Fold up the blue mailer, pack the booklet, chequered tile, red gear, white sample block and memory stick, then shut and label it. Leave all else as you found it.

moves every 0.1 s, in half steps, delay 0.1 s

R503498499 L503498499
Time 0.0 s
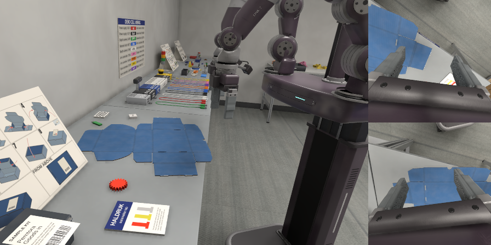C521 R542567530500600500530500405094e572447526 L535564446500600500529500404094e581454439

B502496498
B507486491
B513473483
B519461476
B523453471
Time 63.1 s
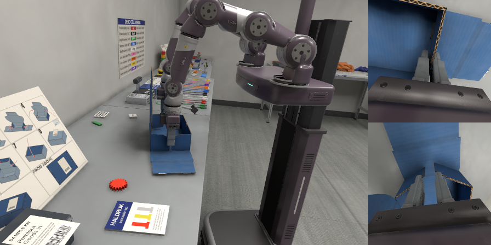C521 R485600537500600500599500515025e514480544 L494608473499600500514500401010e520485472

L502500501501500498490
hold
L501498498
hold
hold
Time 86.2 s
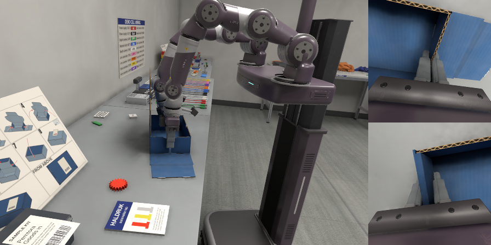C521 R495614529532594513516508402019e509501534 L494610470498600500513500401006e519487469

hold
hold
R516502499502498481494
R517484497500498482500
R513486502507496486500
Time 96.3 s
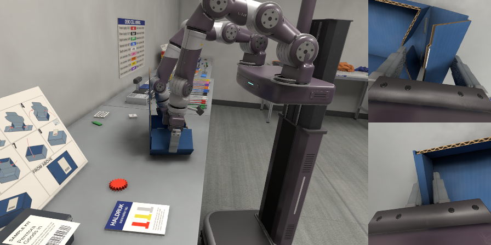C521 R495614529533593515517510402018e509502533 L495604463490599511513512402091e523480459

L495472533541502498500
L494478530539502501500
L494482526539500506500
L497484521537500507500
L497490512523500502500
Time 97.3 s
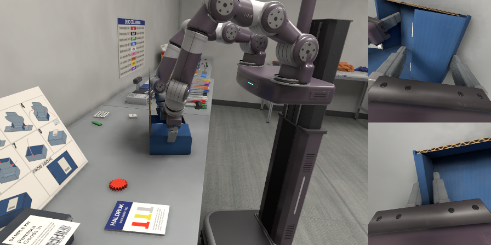C521 R495614529533593515517510402018e509502533 L493594475491582557511557419090e524483448

hold
hold
hold
hold
L500506496496500498500
L501512494495500497500
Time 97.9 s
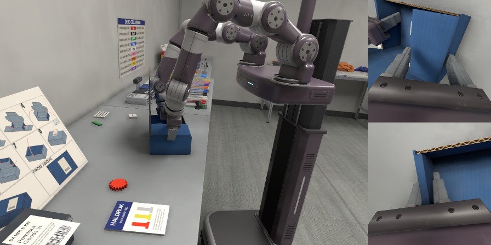C521 R495614529533593515517510402018e509502533 L493594475491582556511557419072e524483448

L500508496
hold
hold
L500502500
L501504498497500501460
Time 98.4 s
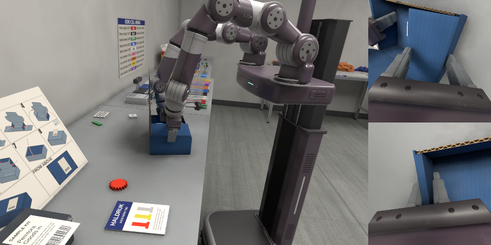C521 R495614529533593515517510402018e509502533 L494595474492584554512555417072e524483449

L502510487489500499460
L503518479482500496460
L507522490477500487486
L510524503476500481500
L514526507475502479500
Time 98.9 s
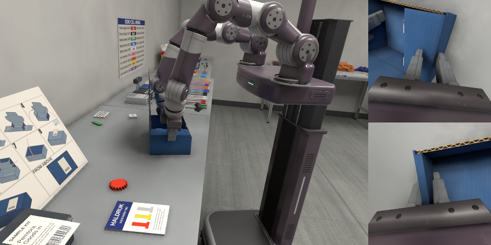C521 R495614529533593515517510402018e509502533 L494598471494589546513546412030e523483451

L517528506474504476500
L518528504475504474500
L520532505477504473500
L522532506479506474500
L523532502480506473500
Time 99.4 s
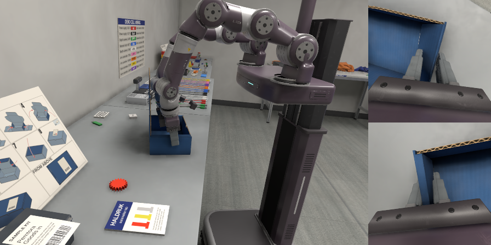C521 R495614529533593515517510402018e509502533 L499606472517596522518519403030e519488461

L527532500481506471500
L528532498483508472500
R513516504509498486500 L520522496488506483500
L511512496495502493500
hold
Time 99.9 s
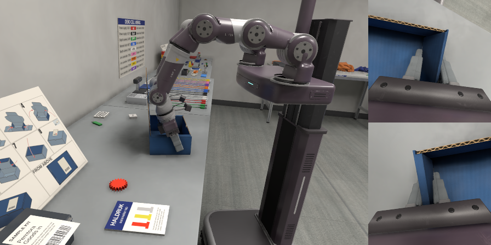C521 R495614529533593515517510402018e509502533 L503612472539592506514501401030e516499468

hold
L504504491492502498490
L505506485486506497490
L504506487484506497490
L503506488484508497500
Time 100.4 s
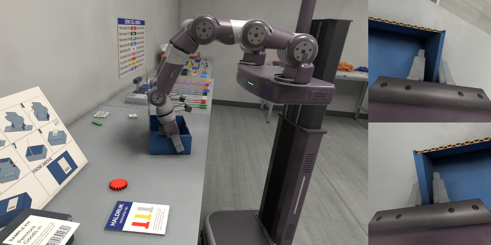C521 R495614529533593515517510402018e509502533 L504613471540592503513497401023e516500469

L503512495487506496500
L503520499
L503526499
L503530499
L504530500
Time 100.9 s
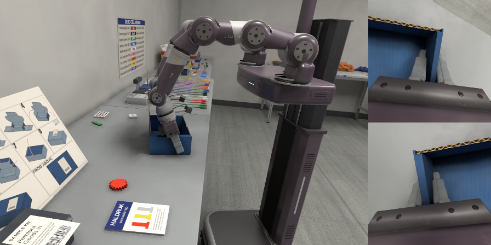C521 R495614529533593515517510402018e509503533 L504614469539592495511491401018e516501470

L506530501
hold
L508528502
hold
R513518504
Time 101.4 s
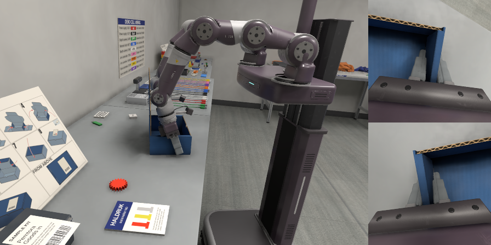C521 R495614529533593515517510402018e509503533 L504615469536593494510490401018e516501471

hold
hold
L510526503
L510528503
R513518504
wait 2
R513506502503500490522 L509514504502498487522
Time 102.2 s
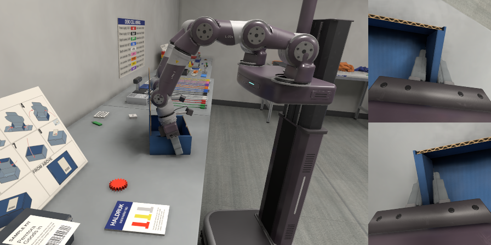C521 R495614529533593515517510402018e509503533 L503615469535593494510490401018e516501471

R510496498495502491500 L508502506508496488500
R507484495491504491500 L507488508511496492500
R503474495488504497500 L504476506512494497500
R498464495489504508500 L501464503508496506500
R493460497493502519500 L493458501502498519500
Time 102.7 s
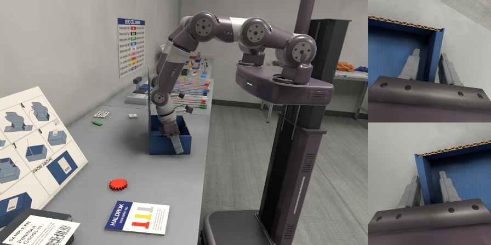C521 R495611528535594506515501401040e509498535 L503612470534594504514499401040e517497468

R488458497497500525500 L489458499498498523500
R487462496497500525500 L487460500498500523500
R490476497497500516500 L491476500497500514500
hold
hold
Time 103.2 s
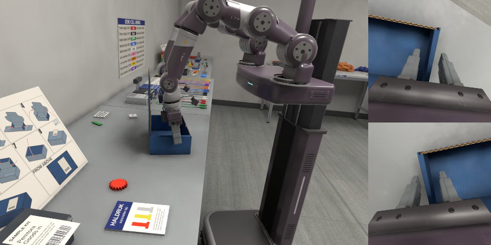C521 R492602527517599502515500401040e513484536 L500603470517598503514500401040e521483468

L502500501500500500500
hold
hold
hold
R501500503 L502502501
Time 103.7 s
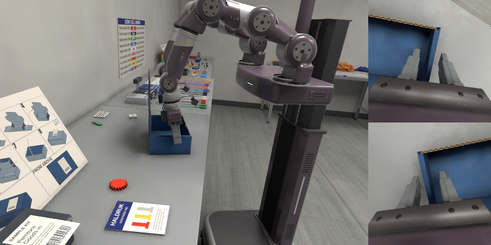C521 R492602527517599502515500401040e513484536 L500603470517598503514500401040e521483468

R501502503
hold
R504500502
hold
hold
